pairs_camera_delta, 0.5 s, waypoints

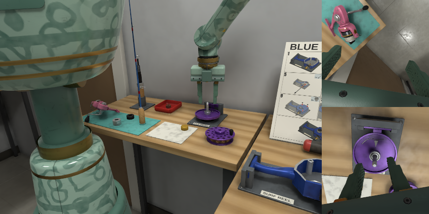R 166 -25 835, 6 94 34, 96 3 -27, 39. L -348 -148 916, 7 94 34, -100 7 1, 110. Base. Camera 355, -7 -94 -34

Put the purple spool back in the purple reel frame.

R: position x=+5 y=+16 z=-89 rotation rx=-0.3 ry=+0.1 rz=-0.1 grip=+55 | L: position x=+0 y=+0 z=+0 | base forward=+0 left=+0 turn_left=+0.0
